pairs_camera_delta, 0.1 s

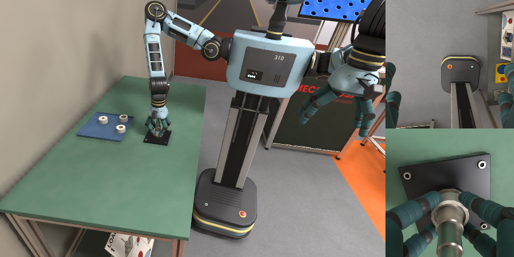R -159 8 984, -9 81 57, 97 21 -14, 17, tips 19 -16 130, 19 17 130, -19 17 130, -19 -16 130. L 326 -17 507, -9 81 58, -97 -21 14, 112, tips 19 66 131, 19 -66 131, -19 -66 131, -19 66 131. Base. Camera 627, 10 -81 -58

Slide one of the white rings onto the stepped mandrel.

R: position x=+0 y=+0 z=+0 rotation rx=+0.1 ry=+0.1 rz=-0.1 grip=+5 thumb thumb_x=+0 thumb_y=-4 thumb_z=+0 index index_x=+0 index_y=+3 index_z=+0 middle middle_x=+0 middle_y=+3 middle_z=+0 ring ring_x=+0 ring_y=-4 ring_z=+0 | L: position x=+0 y=+0 z=+0 rotation rx=+0.0 ry=+0.0 rz=+0.0 | base forward=+0 left=+0 turn_left=+0.0
